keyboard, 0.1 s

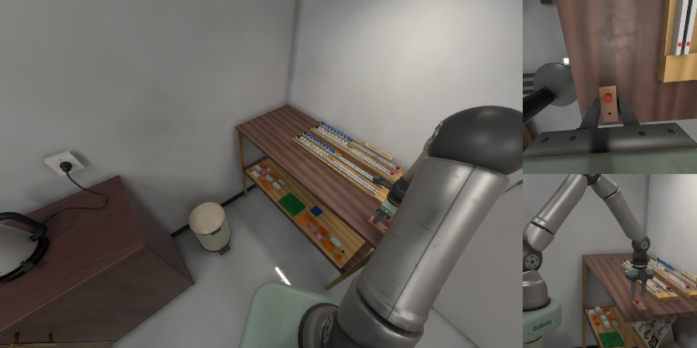R 469 666 355, 0 100 0, 79 0 62, 33. Base. Camera 1545, 0 75 66, 100 0 0

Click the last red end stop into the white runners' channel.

> a1 s1
